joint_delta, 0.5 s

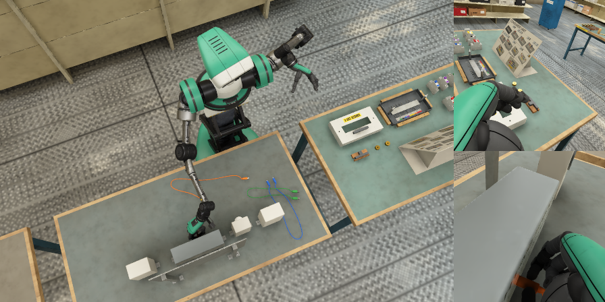R joints 62 26 -29 50 0 -76 100, 704 -442 34, 41 2 -91, 5 -100 0, 3, tips 16 33 106, 18 58 109, 6 45 63, -10 43 56, -22 42 51. L joints 73 110 2 143 98 -101 126, 296 320 443, 72 -21 -67, -29 -96 -1, 96, tips 15 12 123, 21 -106 124, 4 -106 125, -13 -107 122, -28 -104 102. Torso joints 259. Base. Camera 1006 -384 1948, -34 13 -93, 39 92 -1

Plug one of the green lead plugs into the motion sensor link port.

R500500500500500499499505t501497500i499506499m500499510r500498509l501497507 B500500500
